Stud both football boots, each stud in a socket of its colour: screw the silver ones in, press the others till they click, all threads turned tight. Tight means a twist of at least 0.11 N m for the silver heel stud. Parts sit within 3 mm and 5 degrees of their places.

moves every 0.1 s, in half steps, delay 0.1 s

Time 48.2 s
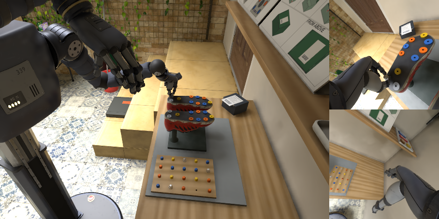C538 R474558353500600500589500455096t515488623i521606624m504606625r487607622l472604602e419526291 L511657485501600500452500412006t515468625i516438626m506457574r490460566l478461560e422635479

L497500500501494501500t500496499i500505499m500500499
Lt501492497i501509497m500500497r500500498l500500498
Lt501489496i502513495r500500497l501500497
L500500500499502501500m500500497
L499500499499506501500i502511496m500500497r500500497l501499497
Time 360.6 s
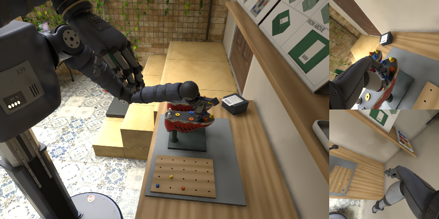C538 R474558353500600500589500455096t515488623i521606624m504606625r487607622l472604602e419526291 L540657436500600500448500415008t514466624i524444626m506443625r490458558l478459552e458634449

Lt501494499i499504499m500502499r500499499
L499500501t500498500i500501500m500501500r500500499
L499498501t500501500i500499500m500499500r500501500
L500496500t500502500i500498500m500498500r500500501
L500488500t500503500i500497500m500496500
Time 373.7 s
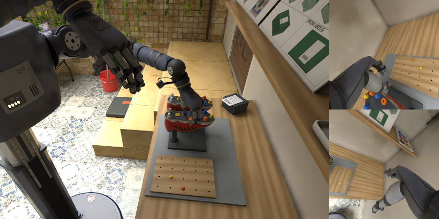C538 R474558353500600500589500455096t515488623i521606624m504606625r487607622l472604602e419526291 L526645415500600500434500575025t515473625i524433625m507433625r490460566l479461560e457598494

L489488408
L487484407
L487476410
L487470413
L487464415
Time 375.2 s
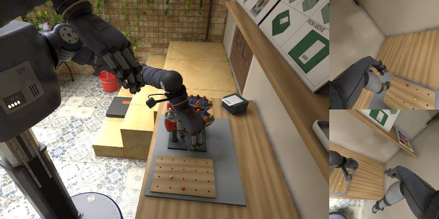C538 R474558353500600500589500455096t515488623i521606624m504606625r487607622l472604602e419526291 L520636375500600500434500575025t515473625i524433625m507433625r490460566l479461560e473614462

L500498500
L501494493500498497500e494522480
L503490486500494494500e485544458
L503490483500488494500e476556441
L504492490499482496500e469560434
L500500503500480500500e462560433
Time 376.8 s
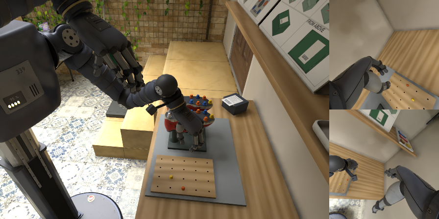C538 R474558353500600500589500455096t515488623i521606624m504606625r487607622l472604602e419526291 L521638375500600500419500559025t515473625i524433625m507433625r490460566l479461560e459634440

L500570500
L500580500
L499584499
L499584499
L500582500
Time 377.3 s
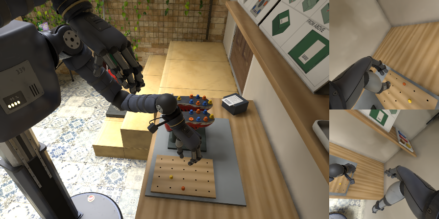C538 R474558353500600500589500455096t515488623i521606624m504606625r487607622l472604602e419526291 L521658375500600500419500559025t515473625i524433625m507433625r490460566l479461560e451639443

L500582500
L500584500
L500584500
L500582500
L499580501
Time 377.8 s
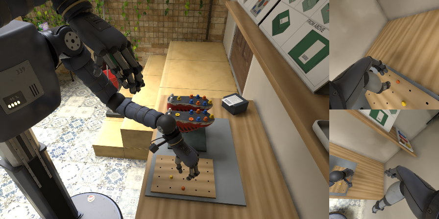C538 R474558353500600500589500455096t515488623i521606624m504606625r487607622l472604602e419526291 L521681375500600500419500559025t515473625i524433625m507433625r490460566l479461560e444642444

L500562500
L500540500
L500520500
hold
L500500500
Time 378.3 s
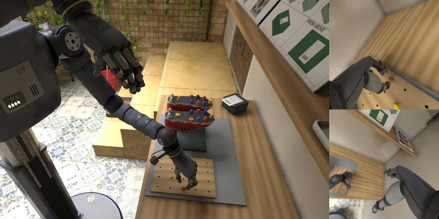C538 R474558353500600500589500455096t515488623i521606624m504606625r487607622l472604602e419526291 L521695375500600500419500559025t515473625i524433625m507433625r490460566l479461560e442644442

hold
hold
L500514500
L499528499499500499500t500498500i500503500m500502500
L499530499t501494498i499502499m500502499r500500499l500500499
L499526499t500496500i500503500m500504500l500499500
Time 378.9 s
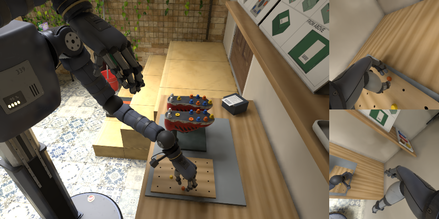C538 R474558353500600500589500455096t515488623i521606624m504606625r487607622l472604602e419526291 L521699375500600500419501559023t515472625i524435625m507434625r490460566l479461560e442644442

L500516500t500496500i500504500m500505500l500499500
L500506500l500500501
Lt500496500i500504500m500505500
Lt500495500i500504500m500505500r500500501
Lt500495500i500504500m500505500
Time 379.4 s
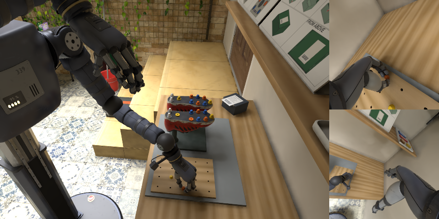C538 R474558353500600500589500455096t515488623i521606624m504606625r487607622l472604602e419526291 L521702375500600500419501559012t515467625i524440625m507441625r490460566l479461560e441644441

L500502500t500500499i500505500m500505500
Lt500496499i499501500m499502499l500500499
Lt500490497i499502499m499503498r500500497l500500498
Lt501489497l501500497
Li500503499r500500497
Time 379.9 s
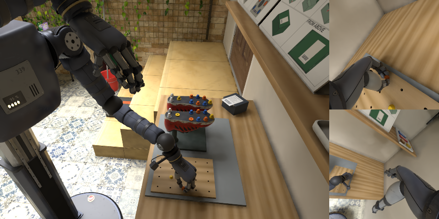C538 R474558353500600500589500455096t515488623i521606624m504606625r487607622l472604602e419526291 L521702375500600500419501559008t515466625i524442626m506444625r491460565l479461559e441644441

L500500500r500500497l501500497
L500494500500502500500i499504499
L501484501500504500500m500503499r499500497l500500498
L502466507500508500500i499505498r499500497l500500498
L503452517500510500500
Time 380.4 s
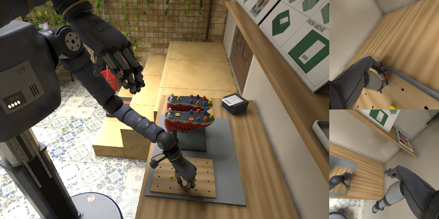C538 R474558352500600500589500455096t515488623i521606624m504606625r487607622l472604602e419526291 L521700375500600500421501561007t515464624i524441626m506443625r490460560l479461555e442644442

L505440535500514500500
L508434552500516500500t500493498r500499499l500499499
L511434566500516500500
L513436576500516500500
L513440582501518501500r500499499l500499499
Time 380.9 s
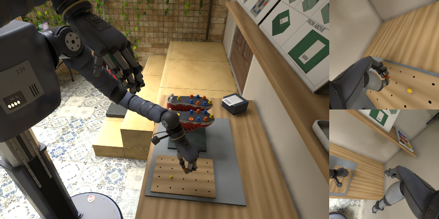C538 R474558353500600500589500455096t515488623i521606624m504606625r487607622l472604602e419526291 L523683388501600500430501571007t515464624i524441625m506443625r490459558l478460553e446639456

L513440585501518501500
L514442583499516501500
L513442582499516501500e508458558
L513438582500518500500e507458554
L511436580500518500500
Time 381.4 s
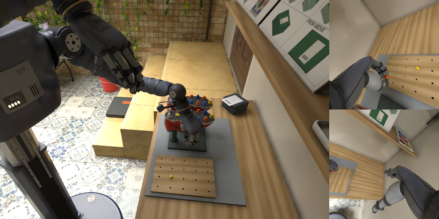C538 R474558353500600500589500455096t515488623i521606624m504606625r487607622l472604602e419526291 L527667411501600500442501582007t515464624i524441625m506443626r490459558l478459552e449627475

L513436579501516501500
L514438578501516501500
L513444573500516500500
L511456566499514501500
L508478549500510503500
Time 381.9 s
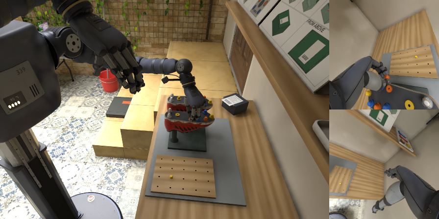C538 R474558353500600500589500455096t515488623i521606624m504606625r487607622l472604602e419526291 L531650432501600500456501590007t515464624i524441625m506443626r490459558l478459552e451615487

L505498530500506500500
L502506513
L500502503501502501500
L500500500
hold
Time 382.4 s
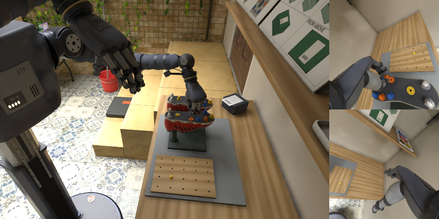C538 R474558353500600500589500455096t515488623i521606624m504606625r487607622l472604602e419526291 L532649437500600500460500592007t515464624i524441625m506443626r490459558l478459552e452612489

hold
hold
L501516501
L503532503
L500532503
L500524500
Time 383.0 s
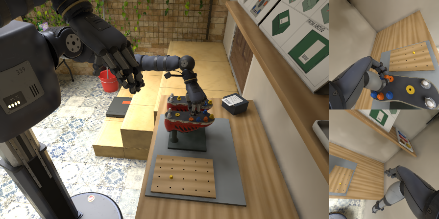C538 R474558353500600500589500455096t515488623i521606624m504606625r487607622l472604602e419526291 L532653438500600500460500592007t515464624i524441625m506443626r490459558l478459552e452613488

L500518500
L500514500
hold
hold
hold
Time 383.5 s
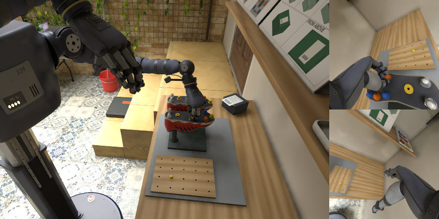C538 R474558353500600500589500455096t515488623i521606624m504606625r487607622l472604602e419526291 L532657438500600500460500592007t515464624i524442625m506444625r490459558l478459552e451615487

Lt501495499r500499500
L500500500t500498500i500501500m500501500
L500498500t500501500i500499500m500499500r500501500
L500496500t500502500i500498500m500497500r500501500
L500490500t500503500i500496500m500496500
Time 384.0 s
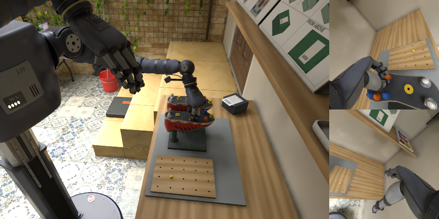C538 R474558353500600500589500455096t515488623i521606624m504606625r487607622l472604602e419526291 L532657438500600500460500592009t515466625i524441625m506443626r490458558l478459552e451614487

L499482501t500504500i500496500m500496500
L499480510t500504500m500494500r500500502l500501503
L499484518i499498500l500501504
L500494520r500501506l500501502
L499504518l500500502
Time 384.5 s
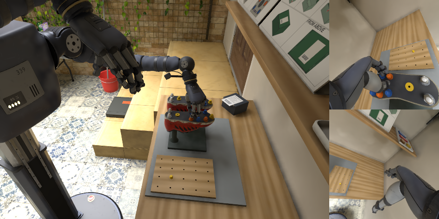C538 R474558353500600500589500455096t515488623i521606624m504606625r487607622l472604602e419526291 L532653440500600500460500592020t514471625i524436625m506436625r490459559l478460555e451613489

L500512511t501500500r500500504
L500518503r500500502
L500526500r500500502l501500502
L499536501
L500536503i501497502
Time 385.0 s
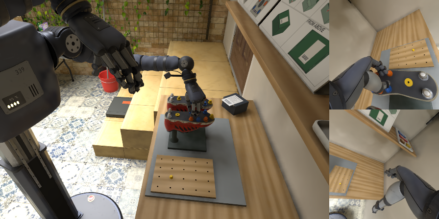C538 R473558352500600500589500455096t515488623i521606624m504606625r487607622l472604602e419526291 L532654442501600499460501592020t515471625i523438624m506435626r490460565l478460557e451613489

Li501495502l500501501
hold
Li501492503
L499530507t500502500i501490503m500498500l500500501
L497512506i501488503
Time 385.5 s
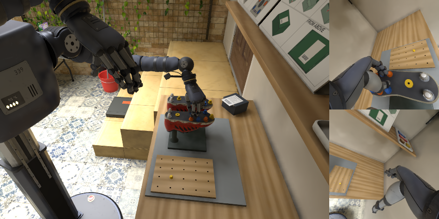C538 R473558352500600500589500455096t515488623i521606624m504606625r487607622l472604602e419526291 L532655442501600498460503591019t515471625i523439624m506435626r490460566l478461559e451614488

L497492503t500502500i501488503
L494480486503498500500i501490502
L487476468501496499500i500497501
L474488444500492500500i499504499
L466506426500490500500i499506499
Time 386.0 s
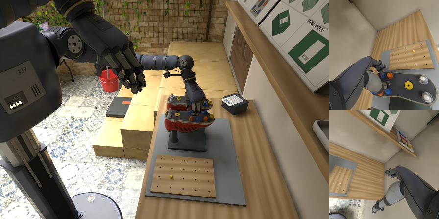C538 R474559353500600500589500455096t515488623i521606624m504606625r487607622l472604602e419526291 L531652440500600499458501591028t515473625i524427627m506433626r490460566l478461560e450612490

L465524416500488500500
L466534414500486500500i500502499
L466538417500484500500
L466542420500484500500
L465546421500484500500e484550456
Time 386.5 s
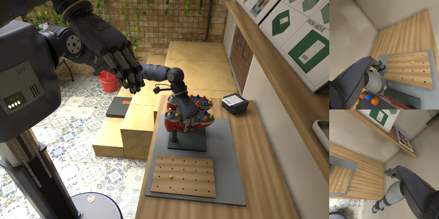C538 R474558353500600500589500455096t515488623i521606624m504606625r487607622l472604602e419526291 L521658418500600500448500585025t515473625i523433625m506433626r490460566l478461560e447620485

L466548423500484500500
L469554426500484500500
L472562431499484499500
L475572440499486499500
L478578451500486500500
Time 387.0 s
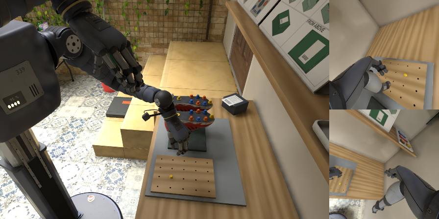C538 R474558353500600500589500455096t515488623i521606624m504606625r487607622l472604602e419526291 L512672397500600500435500576025t515473625i523433625m506433626r490460566l478461560e442633472

L484582465500486500500
L490580479500486500500
L494562489500488500500
L499542496501492499500
L500522500
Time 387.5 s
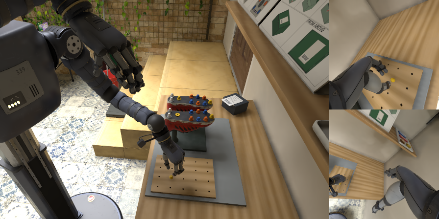C538 R474558353500600500589500455096t515488623i521606624m504606625r487607622l472604602e419526291 L508693388500600500426500567025t515473625i523433625m506433626r490460566l478461560e434642461

hold
hold
hold
L499516501
L499530501499500501500t500498500i500503500m500502500
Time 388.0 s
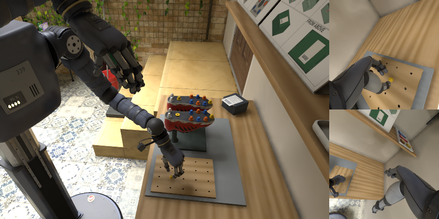C538 R474558353500600500589500455096t515488623i521606624m504606625r487607622l472604602e419526291 L508696388501600500425500566025t515473625i523433625m506433626r490460566l478461560e433642460

L499532501t500495499i500501500m500503499r500500499l501500499
L500524500t500496500i500502500m500504500r499500500l501500500
L500516500t500496500i500504500m500505500
Lt500497500m500505500r500500501
Lt500496500i500504500m500505500
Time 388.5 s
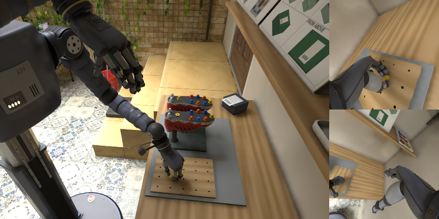C538 R474558353500600500589500455096t515488623i521606624m504606625r487607622l472604602e419526291 L508702389500600500425500566016t515469624i524437625m506438625r490460566l479461560e433643459

L500502500t500496500i500504500m500505500
Lt500496500i500504500m500505500
Lt499500500i500505500m500505500
Lt500496499i500501500m500501499r500500499
Lt501491497i499502499m500502498r500500497l500500498
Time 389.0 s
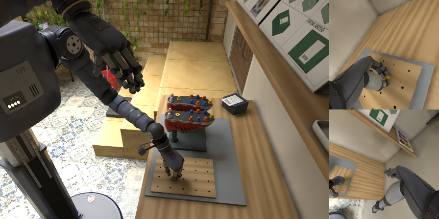C538 R474558353500600500589500455096t515488623i521606624m504606625r487607622l472604602e419526291 L508702389500600499425500566009t515467625i524442626m506444626r490460566l479461560e433643459

hold
Lt501491498i499504499m500504499r500500497l501500497
L500500500r500500497
L500494500500502500500m500504498r500500497l501500498
L500484500500506500500r500500497l500500498
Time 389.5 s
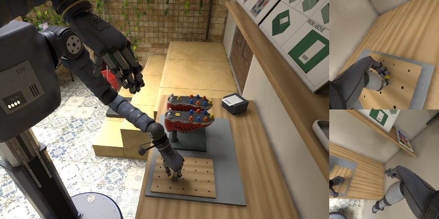C538 R474558353500600500589500455096t515488623i521606624m504606625r487607622l472604602e419526291 L508702389500600500425500566008t515465625i523441626m506444626r490460562l479461556e433643459

L500466500500510500500
L500450506500514500500r500499498l500499498
L502432516500516500500
L505420527500520500500
L506416542500522500500r499499499l500499499e526460556
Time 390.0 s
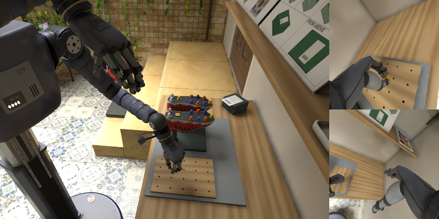C538 R474558353500600500589500455096t515488623i521606624m504606625r487607622l472604602e419526291 L509689391500600500434500575008t516465625i523441626m506444625r490459559l479460553e437639465

L507420556500522500500
L508426566499520501500
L510432573499520501500t500492497r500499499
L508438578500522500500
L510440579500522500500
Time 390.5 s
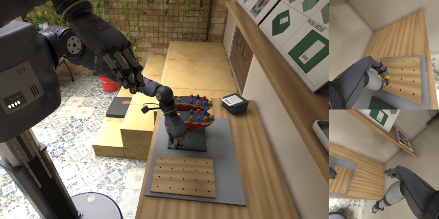C538 R474558353500600500589500455096t515488623i521606624m504606625r487607622l472604602e419526291 L511669408501600499450501587008t515465625i523441626m506444625r490458558l478459553e443625483

L510442582500522503500
L511446583500520503500e498446542
L511450586500520500500e493454533
L510452585500522500500
L510460582500520500500
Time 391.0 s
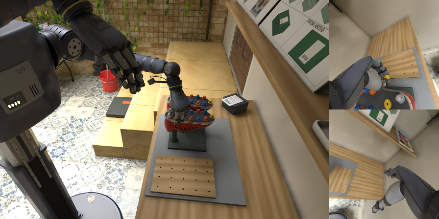C538 R474558353500600500589500455096t515488623i521606624m504606625r487607622l472604602e419526291 L514654431501600499469501595008t515465624i523441626m506444625r490458558l478459553e443609496

L510470573501518501500
L507488554501514501500
L503502531500508500500
L500508514500504500500
L501504504501502501500
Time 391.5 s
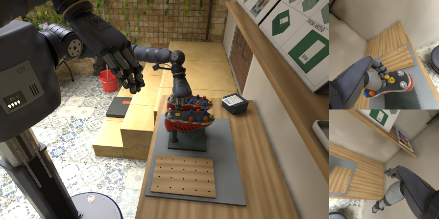C538 R474558353500600500589500455096t515488623i521606624m504606625r487607622l472604602e419526291 L516649446500600499481501598008t515465624i523441626m506444625r490458558l478459553e442603500

hold
hold
hold
L500516500501500499500t500492498i499505498m500503499
L500530500
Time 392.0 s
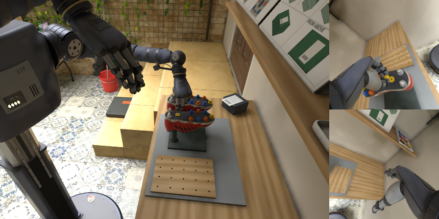C538 R474558353500600500589500455096t515488623i521606624m504606625r487607622l472604602e419526291 L517650446500600499482500598008t515465624i523441626m506444625r490458558l478459553e443603500

L500530500
L501522499
L499518499
L499514499
L500508500
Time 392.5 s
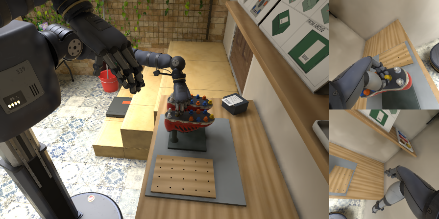C538 R474558353500600500589500455096t515488623i521606624m504606625r487607622l472604602e419526291 L517657446500600500482500598008t515465624i523441625m507444625r490458558l478459553e442606498

hold
hold
hold
Lt501496499i500502499m500502499
L499500501t499500500i500500501m500500501
L499498501t500502500i500499500m500498500
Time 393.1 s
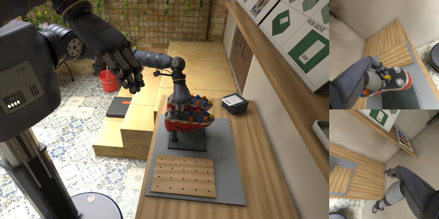C538 R474558353500600500589500455096t515488623i521606624m504606625r487607622l472604602e419526291 L517657446500600500482500598008t515465625i524441625m507444625r490458558l478459553e442606498

L500496500t500503500i500497500m500497500
L500490500t500504499i500496499m500496499
L500482500t500505500i500495500m500493500r500500502l500500502
L500480508t500503500i500497500r500502503
L503484517i500499500r500503504l501502503
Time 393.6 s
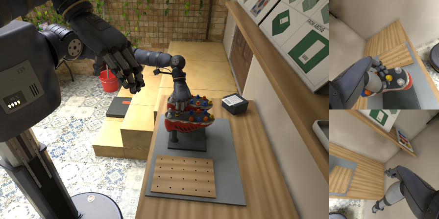C538 R474558353500600500589500455096t515488623i521606624m504606625r487607622l472604602e419526291 L517654446500600500482500598020t515471624i524436625m507437625r490458559l478459554e442605499

L505494521r500502504l501502503
L505504518r500500502l500500503
L502512510r500500502l500500503
L500516503r500500502
L499524501
